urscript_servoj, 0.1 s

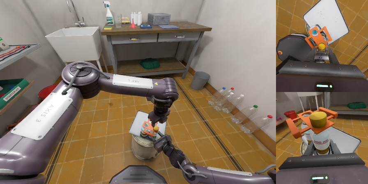R joints 19 57 -91 109 41 -12 -138, 406 -111 478, 79 46 -40, 50 -86 0, 50. L joints 99 -7 -104 84 -76 11 32, 406 -112 630, 0 0 -100, 50 -86 0, 42. Torso joints 434. Base. Camera 136 -2 1149, 72 0 -69, 0 -100 0
servoj([0.3257, 0.9922, -1.5897, 1.9076, 0.7104, -0.2181, -2.4142]) # right
rq_move(140) # right
servoj([1.7365, -0.1278, -1.8164, 1.4639, -1.3199, 0.1862, 0.5540]) # left
rq_move(159) # left
set_torso([0.434])
set_base([0.000, 0.000, 0.0000])

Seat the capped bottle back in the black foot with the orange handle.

servoj([0.3376, 1.0067, -1.5847, 1.9389, 0.6841, -0.2573, -2.4175]) # right
rq_move(148) # right
